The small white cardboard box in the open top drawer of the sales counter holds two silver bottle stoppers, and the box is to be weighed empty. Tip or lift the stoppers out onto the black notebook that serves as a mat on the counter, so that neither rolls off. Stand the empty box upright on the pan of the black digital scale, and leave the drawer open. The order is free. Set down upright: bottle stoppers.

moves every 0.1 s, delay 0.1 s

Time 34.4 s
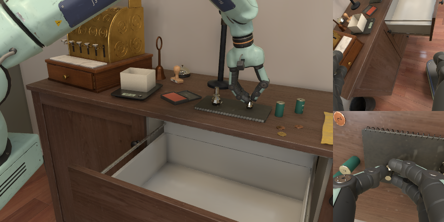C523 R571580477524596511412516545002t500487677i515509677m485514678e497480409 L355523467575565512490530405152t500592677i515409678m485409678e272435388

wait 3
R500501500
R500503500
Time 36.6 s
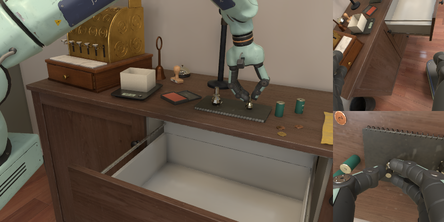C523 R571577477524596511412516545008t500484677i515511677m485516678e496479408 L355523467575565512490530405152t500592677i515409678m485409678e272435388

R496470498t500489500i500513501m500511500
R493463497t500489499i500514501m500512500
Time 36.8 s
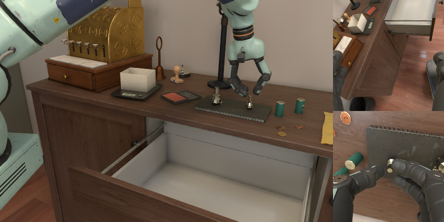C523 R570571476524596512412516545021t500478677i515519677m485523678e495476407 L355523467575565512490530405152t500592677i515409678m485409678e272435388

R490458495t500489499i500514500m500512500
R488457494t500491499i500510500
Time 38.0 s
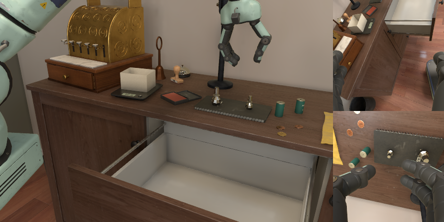C523 R563547473524596511412516545044t500466676i515532678m485533678e487463401 L355523467575565512490530405152t500592677i515409678m485409678e272435388

hold
hold
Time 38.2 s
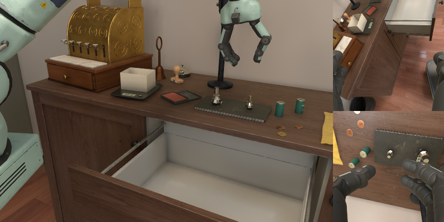C523 R563547473524596511412516545044t500466676i515532678m485533678e487463401 L355523467575565512490530405152t500592677i515409678m485409678e272435388

hold
hold
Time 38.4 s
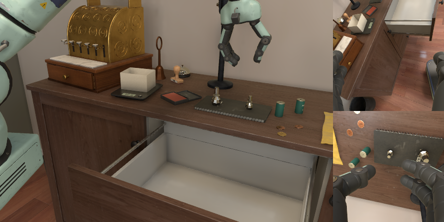C523 R563547473524596511412516545044t500466676i515532678m485533678e487463401 L355523467575565512490530405152t500592677i515409678m485409678e272435388

done
